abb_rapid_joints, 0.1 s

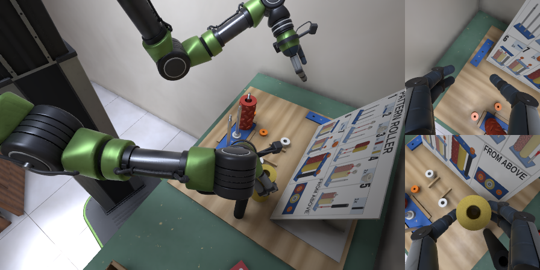R joints -38 39 54 49 -84 54, 556 294 143, 26 46 -85, 87 -49 0, 47, tips 0 -31 144, 12 33 146, -12 34 146. L joints 66 14 104 52 -100 69, 411 659 211, 44 37 -82, 64 -77 0, 63, tips 0 41 145, 12 -40 146, -12 -40 146. Torso joints 737. Base. Camera 678 -9 687, -48 40 -78, 67 74 -4
T_ROB_R: MoveAbsJ [-38.1,38.6,53.5,48.9,-83.9,53.9], vmax, fine, tool0;
T_ROB_R: g_MoveTo 46.9;
T_ROB_R: Set_thumb [0.0,-30.8,144.5];
T_ROB_R: Set_index [11.5,32.8,146.4];
T_ROB_R: Set_middle [-11.5,33.7,146.5];
T_ROB_L: MoveAbsJ [65.7,13.6,103.5,51.5,-100.2,68.8], vmax, fine, tool0;
T_ROB_L: g_MoveTo 63.4;
T_ROB_L: Set_thumb [0.0,40.6,145.5];
T_ROB_L: Set_index [11.5,-39.8,146.3];
T_ROB_L: Set_middle [-11.5,-40.0,146.4];
Set_torso [737.0];
Set_base [0.0,0.0,0.0];

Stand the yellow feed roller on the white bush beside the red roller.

T_ROB_R: MoveAbsJ [-39.1,38.8,61.5,48.9,-90.9,58.8], vmax, fine, tool0;
T_ROB_R: g_MoveTo 32.0;
T_ROB_R: Set_thumb [0.0,-13.8,140.5];
T_ROB_R: Set_index [11.5,15.8,142.4];
T_ROB_R: Set_middle [-11.5,15.7,142.5];
T_ROB_L: Set_thumb [0.0,40.6,145.0];
T_ROB_L: Set_index [11.5,-40.5,146.4];
T_ROB_L: Set_middle [-11.5,-40.7,146.4];
Set_base [0.1,-0.1,0.0];
